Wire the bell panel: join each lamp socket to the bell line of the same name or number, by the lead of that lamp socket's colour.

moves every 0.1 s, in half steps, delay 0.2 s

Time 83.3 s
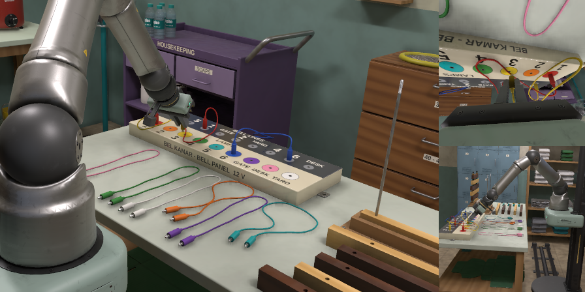C521 R485623603527574561408500540011e445516506

R526500499
R526500502
R522500500
R512498499
R493490500
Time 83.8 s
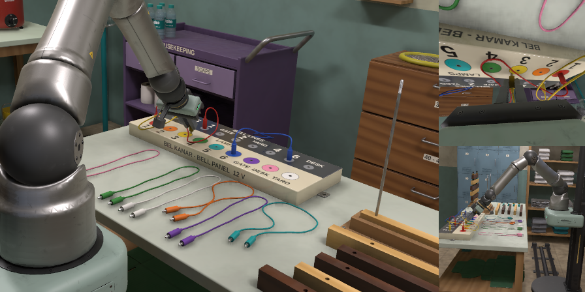C521 R492624603527574561408500540011e450517507

R478484500
R472488502
R474494501
R484498499
R494498499
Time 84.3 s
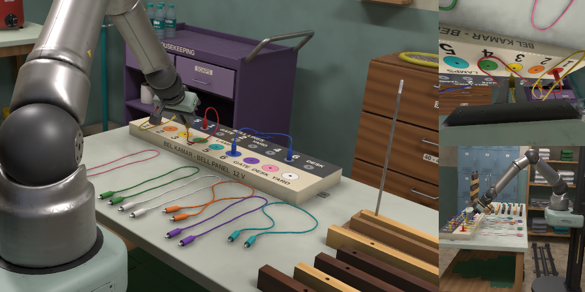C521 R488621603527574561408500540011e448516506

hold
hold
hold
R497508499
R494514499
R500514500
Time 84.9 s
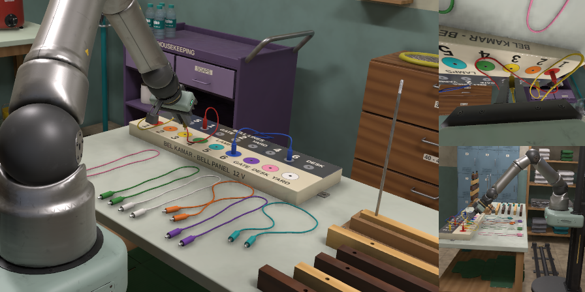C521 R487621603527574561408500540011e446515505

R509508503
R519504506
R525502507
R525500507
R525500507
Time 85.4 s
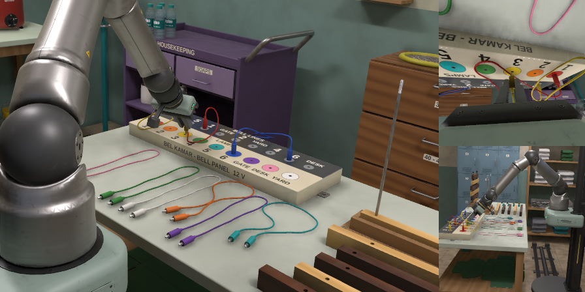C521 R488624604527574561408500540011e447517507

R515498507
R506496501
R488490496
R475486493
R472488490
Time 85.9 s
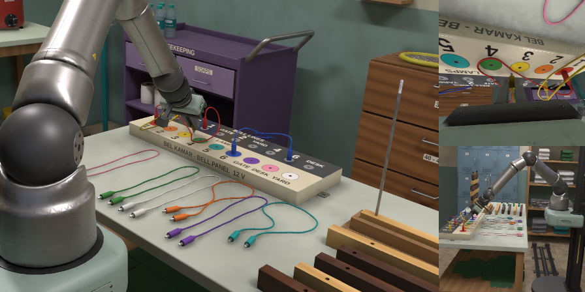C521 R493623605527574561408500540011e452518507

R474494491
R485498496
R494500499
hold
hold
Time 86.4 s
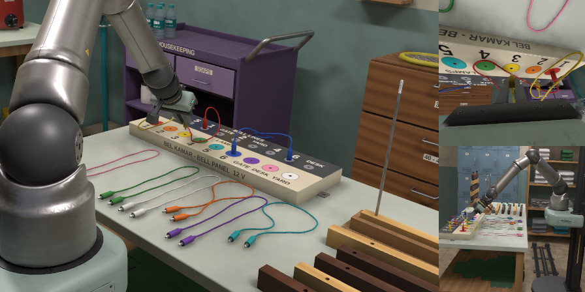C521 R487621603527574561408500540011e446515506

hold
R500510500
R500520500
R499522498
R499518498
R501518497
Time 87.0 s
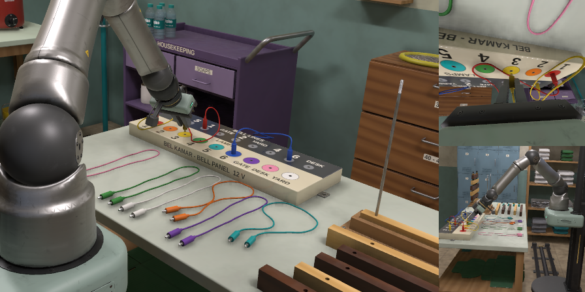C521 R487623603527574561408500540011e446517507

R501522497
R499526498498500501500
R499528498
R499524498
hold
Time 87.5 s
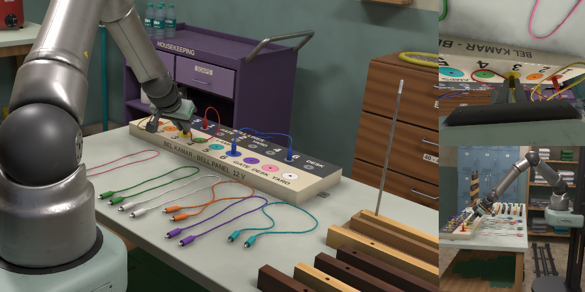C521 R487627603527573563408500540011e445519508

R499510498
R499496498
R499494498
hold
hold
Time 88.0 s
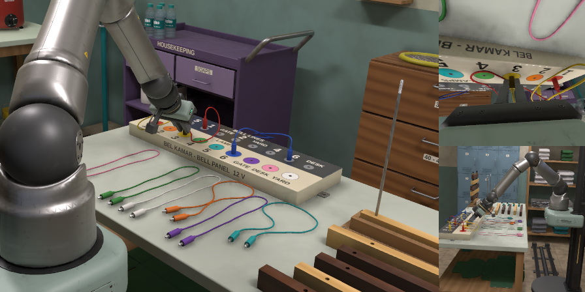C521 R487627603527574562408500540011e445519508

R499498498
R500502500500500500514
hold
hold
hold
R500500500
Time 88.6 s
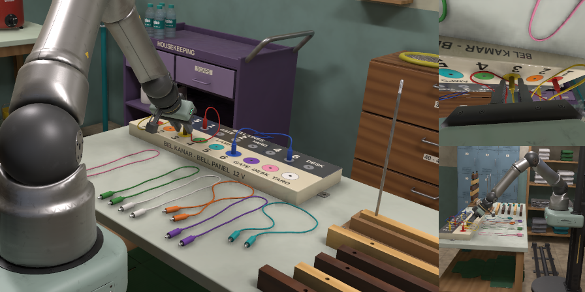C521 R487627603527574562408500540025e445519508

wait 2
R497488492
R494472480
R486452466495502503500
R482442452487504506500
R480442443480504509500
R477450438472506512500
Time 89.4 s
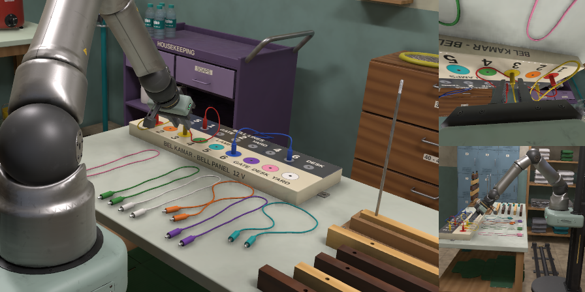C521 R485621599526575560408500540025e445513504

R476456434467508515500
R474462430465506517500
R474468428466506518500
R473476426466508518500
R472482424466508518500
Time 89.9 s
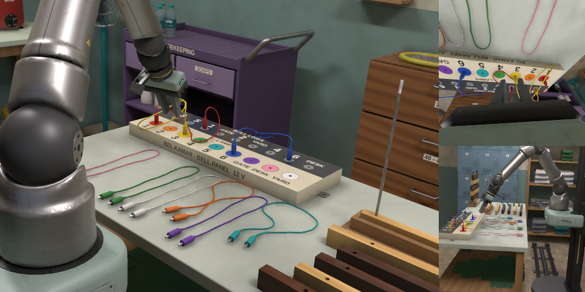C521 R479607582519590538411500545025e451498490

R472486424466508518500
R473490422466508518500
R473496422468508520500
R473500422466508521500
R473506422466508521500
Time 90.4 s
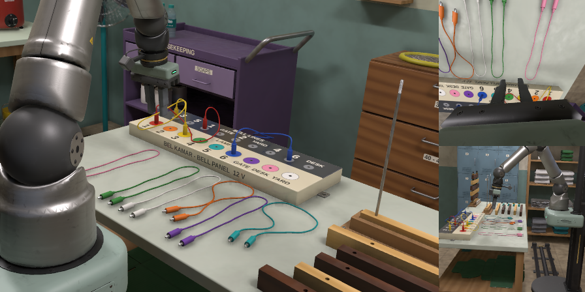C521 R471602561505600508414500551025e455492482

R471512423469508522500
R474518423469506522500
R475524425469506522500
R474530428469508522500
R477538431470508523500
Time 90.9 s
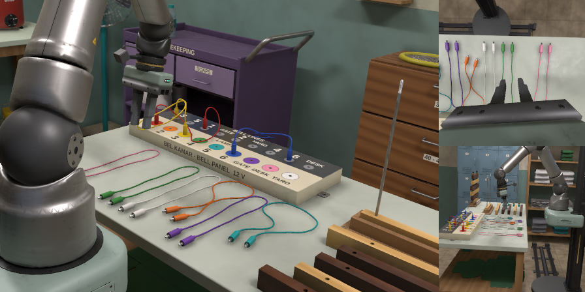C521 R464604539485597479418500557025e459492481

R479548437470508523500
R481556445470508523500
R484562455471506522500
R489566466475506520500
R492564478480506516500
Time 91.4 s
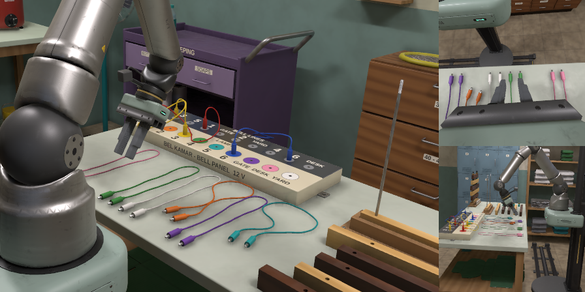C521 R457615521463581455422500563025e466500489

R496548488488504511500
R499530496495502506500
R501514497
hold
hold
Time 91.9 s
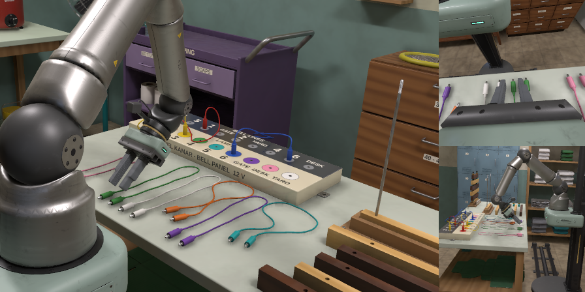C521 R455630516451567445425500566025e474514500

R500510500
R498522501
R498530501
R499532503
R499522503
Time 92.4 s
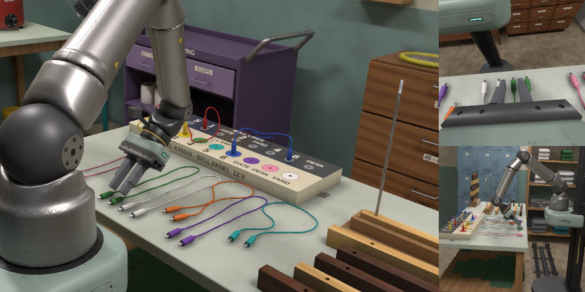C521 R455633516451567445425500566025e474516501

R500512500
hold
hold
R500500500500500500475
hold
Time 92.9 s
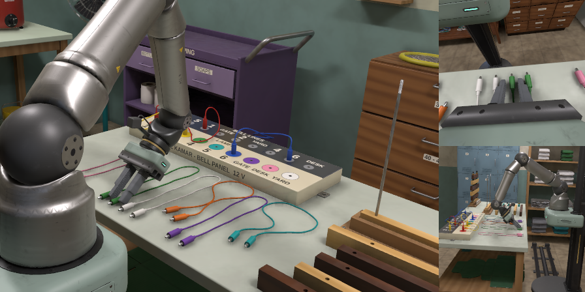C521 R455638516451567445425500566025e475520504

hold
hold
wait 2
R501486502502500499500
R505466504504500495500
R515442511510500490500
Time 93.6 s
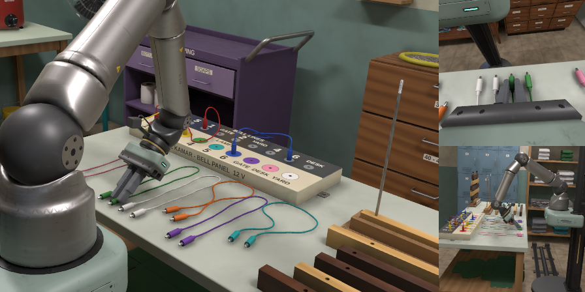C521 R455638516451567445425500566011e475520504

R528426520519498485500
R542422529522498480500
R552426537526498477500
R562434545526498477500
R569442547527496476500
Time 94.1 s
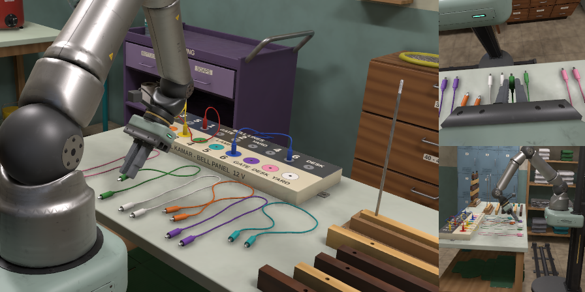C521 R461622520460579454425500566013e470505493

R572452552527496476500
R575458553529498478500
R580464556529498478500
R582470555527498476500
R582476555527498476500
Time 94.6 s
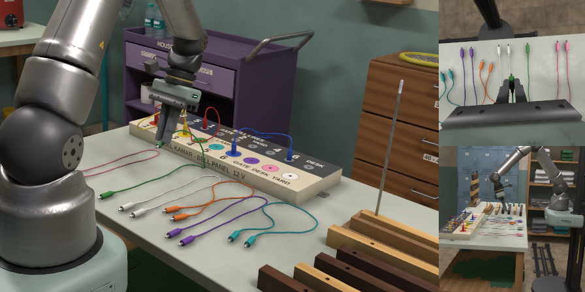C521 R480607534480595476423500564011e467494482

R583480557530496477500
R584486559530496477500
R584490559529498478500
R584496561529498478500
R582502560530498477500
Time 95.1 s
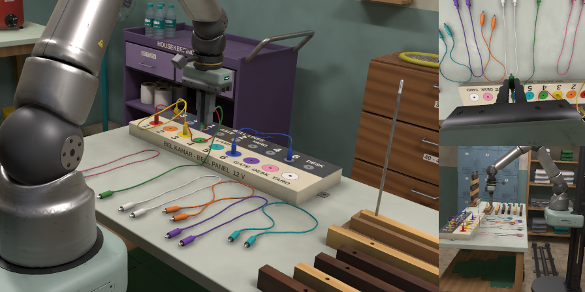C521 R503600549502600503421500562011e469493479

R583510557530498477500
R583516557530498477500
R580528556529498478500
R575540553529496478500
R569554547529496478500
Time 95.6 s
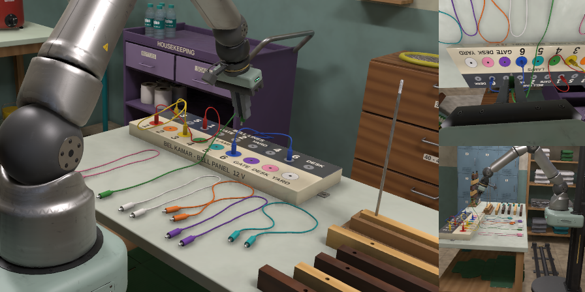C521 R527601566522593530420500560011e474498483

R556562539528498481500
R538564527523498484500
R520558515516498489500
R507542507508500494500
R504524502
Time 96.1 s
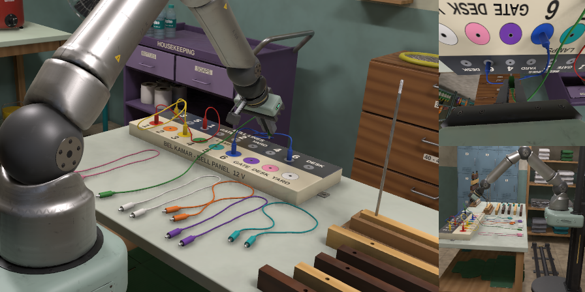C521 R544615577537577552419500558011e483510491

R500510500
hold
hold
R500502500
hold
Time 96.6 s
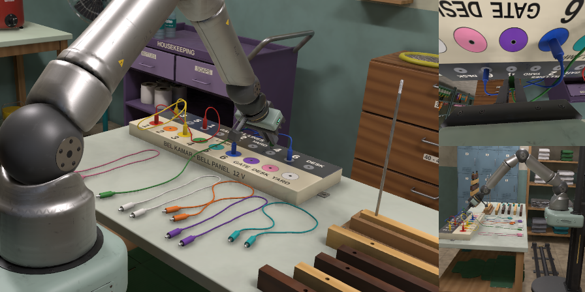C521 R545621578539574555419500558011e485514494

hold
hold
R498510501
R498520501
R499522498
R498520497
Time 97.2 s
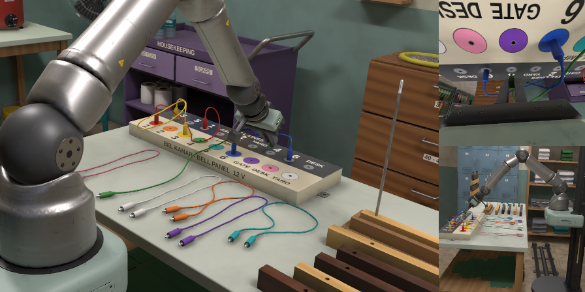C521 R545622578539574554419500558011e485514495

R498520497500500500500
R499526498
R499528498
R499532498
R499528498
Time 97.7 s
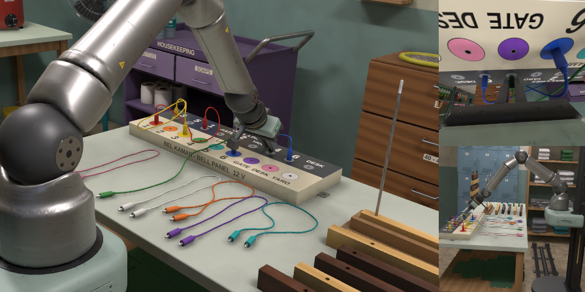C521 R545626579540573556419500558011e485517496

hold
R499514498
R500502500
R500498500
hold
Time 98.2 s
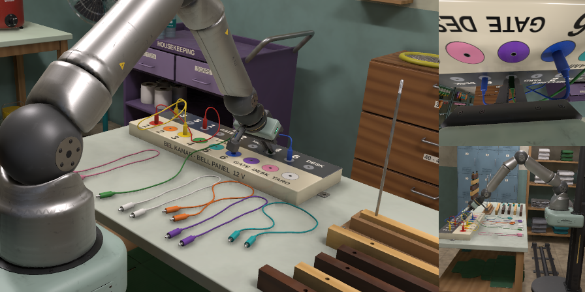C521 R545626579540572556419500558011e485517496

hold
hold
R499504498
R499510498
R499516498
R499522498
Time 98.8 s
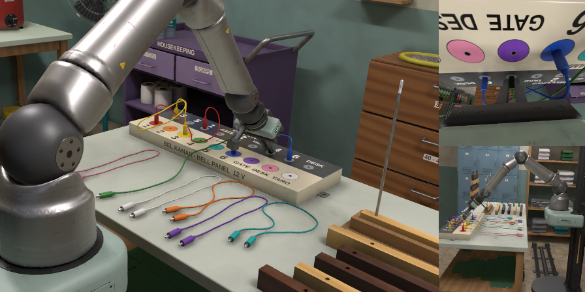C521 R545626579539574555419500558011e485517496

R499528498
R499532498
R499534498
R499532498
R499518498
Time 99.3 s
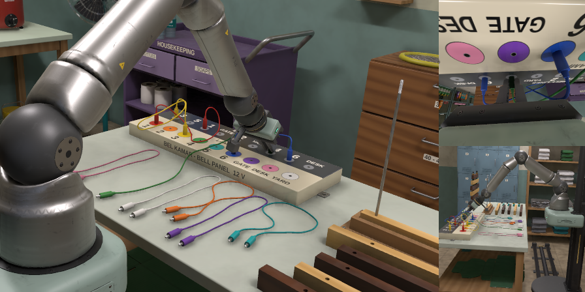C521 R545627579540572557419499558011e485517497

R499502498
R499498498
hold
hold
R499500498
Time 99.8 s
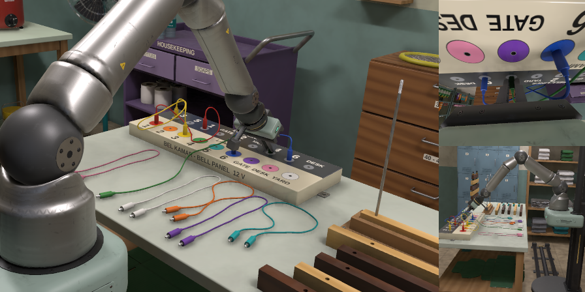C521 R545626579539574555419500558011e485517496

R500502500500500500514
R500504500
hold
hold
hold
hold
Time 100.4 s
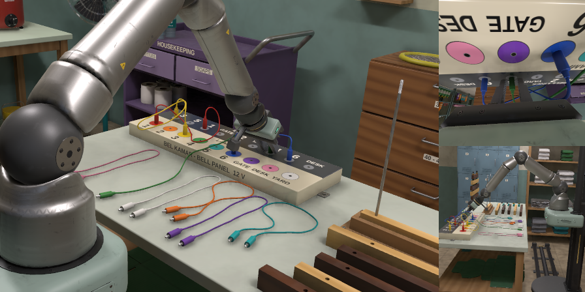C521 R545627579539574555419500558025e486517496

R493486493
R484470484498500501500
R472452473495502503500
R458442463488504508500
R445438455480506514500
R435446452476508519500
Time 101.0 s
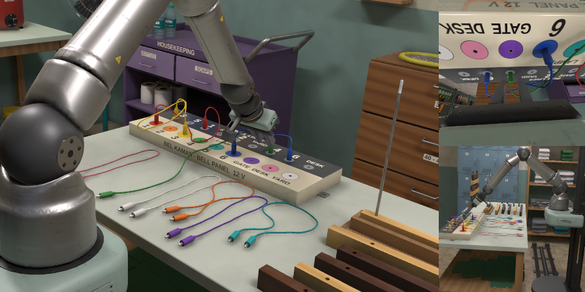C521 R540619574538576552419500559025e482511493

R429456454471508522500
R424462453470510523500
R423470451471510525500
R420476451471510525500
R418482452471510525500
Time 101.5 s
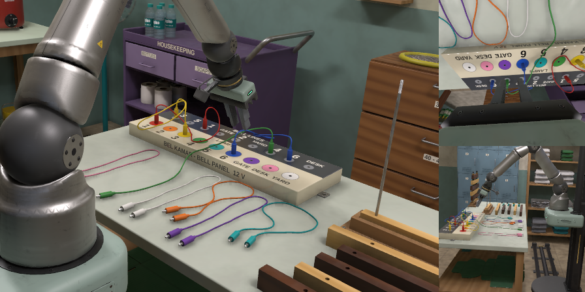C521 R521606561525592530424500565025e468497485

R417486453472508526500
R417492453472508526500
R415496451472510526500
R412502454473510528500
R413506455473510528500
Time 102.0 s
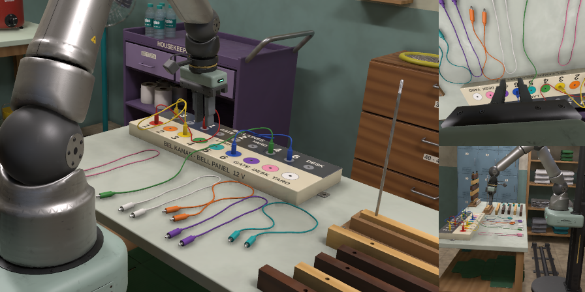C521 R498601548504600504430500571025e462492480

R413512455473510528500
R413516455474508530500
R416522456476508529500
R417530457477510530500
R421538460477510530500
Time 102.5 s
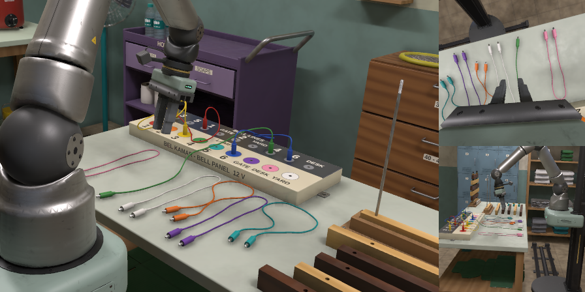C521 R475604536477595481436500577025e461492480

R427544461477508530500
R432556464477508530500
R441564470479510529500
R456570479482508527500
R471568483486506522500
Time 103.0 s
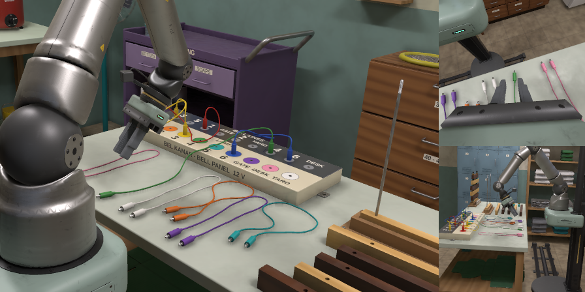C521 R454617525450579465443500582025e465499489

R484550491490504514500
R493530497497504507500
R499514498499502503500
hold
hold
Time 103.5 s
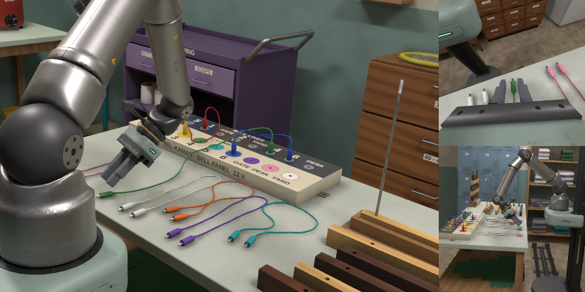C521 R448630522437567461447500585025e472513499

hold
R498512501
R498524501
R499530503
R501530502e497522517
R501522502e495516513
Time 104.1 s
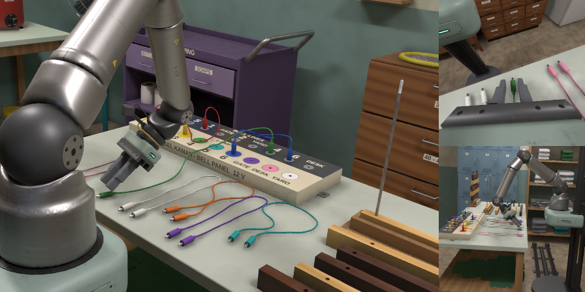C521 R448633522437567461447500585025e473515501

R500512500e499508506
Re501502502
R500502500
R500500500500498500475
R500500500
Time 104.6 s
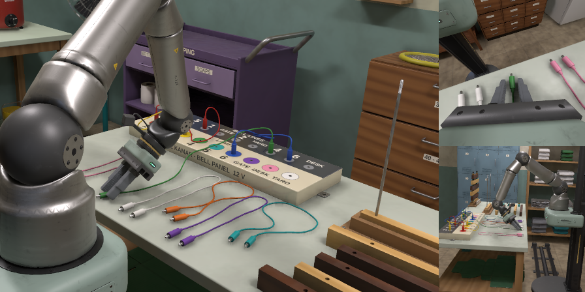C521 R448638522437567461447500585025e473519504

hold
hold
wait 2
R501486502502500496500
R502468503504498495500
R507446510508494487500
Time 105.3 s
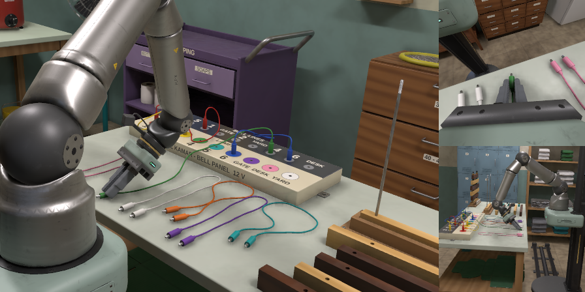C521 R448638523437567460446500584011e472519504

R514432520514492481500
R518426529517490476500
R526430538520488472500
R532436546521486471500
R535442551522486472500
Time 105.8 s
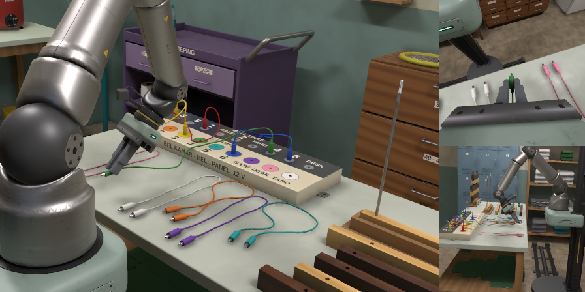C521 R451623527450579464442500581011e465505495

R540448558523488474500
R542454561523488474500
R543462563525488473500
R544468564525486473500
R545472566526486475500
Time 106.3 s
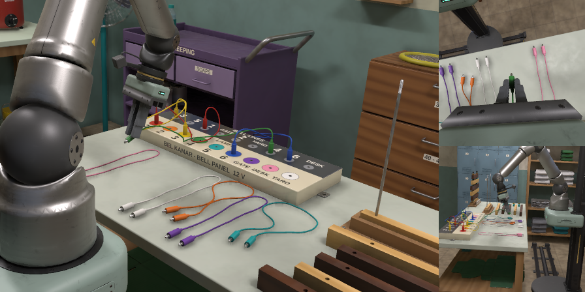C521 R461607541476595479432500573011e457495485

R548478569527488476500
R549484568527488476500
R550488570527486476500
R549494571529486478500
R548500569529488478500
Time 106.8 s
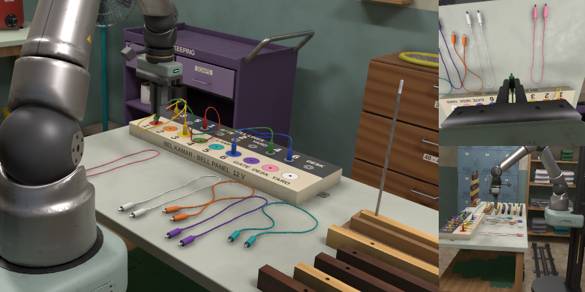C521 R474600560501600502424500564011e453493484

R549508568530488480500
R548516569530488480500
R547528565531488481500
R542538561531486481500
R538550552531486481500
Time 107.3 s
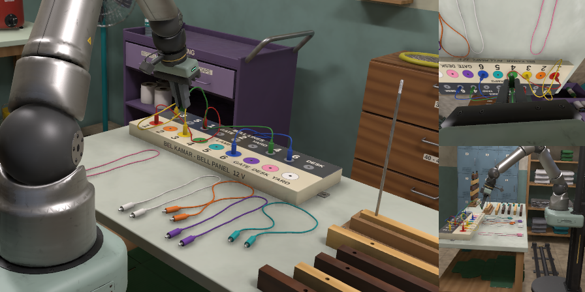C521 R488601579519594529416500555011e453497489

R532560543530488484500
R520562530525490487500
R514558517520494491500
R507542507511496495500
R503526501
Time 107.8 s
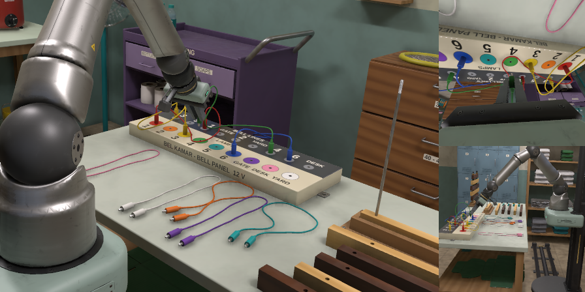C521 R497615592528578556410500544011e455507499

R502510499
R500504500
hold
hold
hold
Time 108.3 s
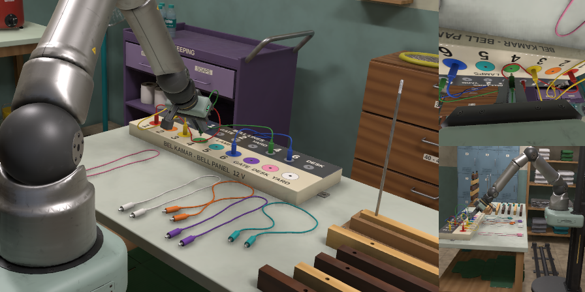C521 R498621593528575560410500543011e454511502

R499510498
R499520498
R499522498
R499520498
R499520498
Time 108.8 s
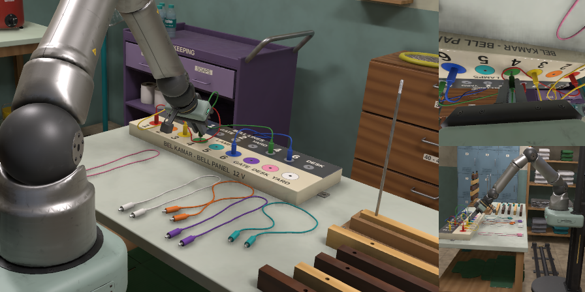C521 R498624593528575560410500543011e454512503

R499522498
R499524498
R499528498
R499524498
hold
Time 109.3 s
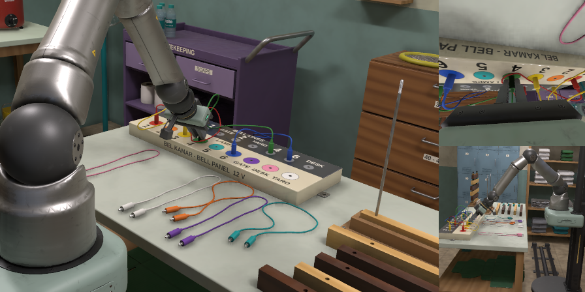C521 R498626593529573561410500543011e454515505

R499512498
R499498498
R499496498497500502500
R500494500
hold
